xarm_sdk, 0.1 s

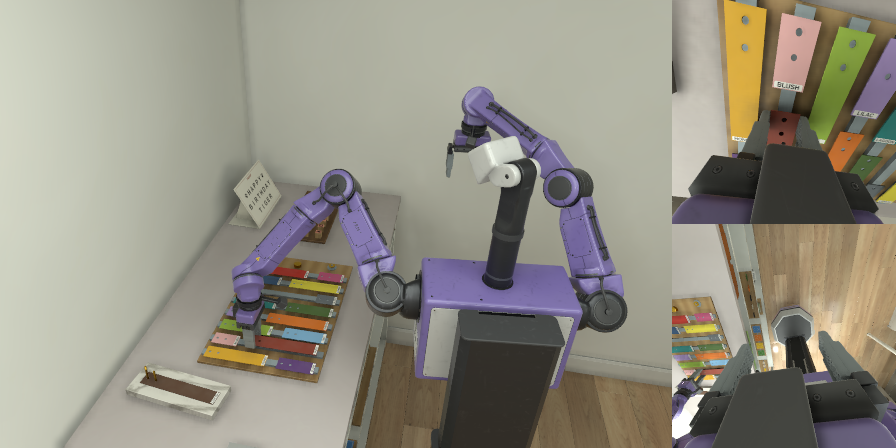R 489 30 1268, 0 0 -100, 0 -100 0, 94. L 151 606 889, 0 0 -100, 99 -12 0, 39. Base. Camera -972 280 1998, 84 7 -54, 9 -100 1
right.set_servo_cartesian([489.0, 30.2, 1268.3, 179.9, 0.0, 0.0])
right.set_gripper_position(850)
left.set_servo_cartesian([150.9, 606.4, 888.6, 180.0, -0.2, 83.2])
left.set_gripper_position(354)
base.move(0.0, 0.0, 0.0)

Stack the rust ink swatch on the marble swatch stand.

right.set_servo_cartesian([488.7, 29.4, 1268.5, 180.0, 0.0, 0.0])
left.set_servo_cartesian([135.2, 628.2, 929.4, 180.0, -0.4, 82.9])
left.set_gripper_position(300)
